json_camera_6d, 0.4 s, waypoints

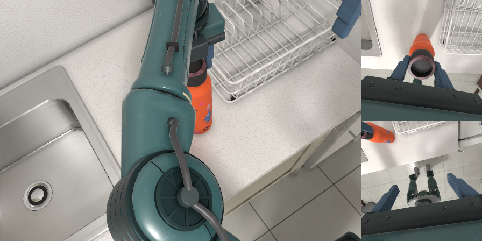R 250 -147 399, 9 42 90, 84 -52 15, 110. L 21 -101 603, 9 43 90, 92 -38 9, 53. Camera 1661, -10 -42 -90
{"right": {"position": [0.250, -0.147, 0.399], "rotation": [-0.531, -0.744, 0.406, 0.842, -0.517, 0.155], "gripper": 0.110}, "left": {"position": [0.021, -0.101, 0.603], "rotation": [-0.378, -0.819, 0.432, 0.921, -0.379, 0.087], "gripper": 0.053}}

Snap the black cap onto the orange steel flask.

{"right": {"position": [0.250, -0.147, 0.399], "rotation": [-0.531, -0.744, 0.406, 0.842, -0.517, 0.155], "gripper": 0.110}, "left": {"position": [0.022, -0.099, 0.609], "rotation": [-0.378, -0.818, 0.434, 0.921, -0.380, 0.086], "gripper": 0.044}}
